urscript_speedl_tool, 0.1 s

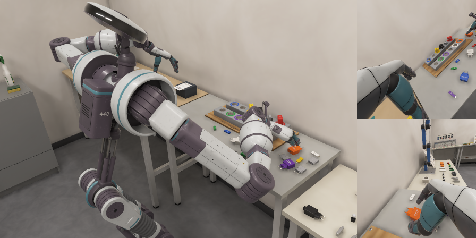R 484 934 1325, 48 78 40, 63 0 -78, 37, tips 22 18 153, 21 97 155, 9 54 93. L -142 683 1771, 0 100 0, -92 0 -39, 119, tips 22 14 152, 30 -130 154, 6 -130 154. Base. Camera 1008, -5 50 87, 100 9 0

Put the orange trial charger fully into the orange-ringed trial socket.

speedl(in_tool([-0.039, 0.001, 0.052, -0.32, 0.25, 0.36]), a=5) # right
rq_move(176) # right
set_thumb([0.000, 0.000, 0.000]) # right
set_index([0.000, 0.000, 0.000]) # right
set_middle([0.000, 0.000, 0.000]) # right
speedl(in_tool([0.000, 0.000, 0.000, 0.00, 0.00, 0.00]), a=5) # left
rq_move(0) # left
set_thumb([0.000, 0.000, 0.000]) # left
set_index([0.000, 0.000, 0.000]) # left
set_middle([0.000, 0.000, 0.000]) # left
set_base([0.000, 0.000, 0.00])
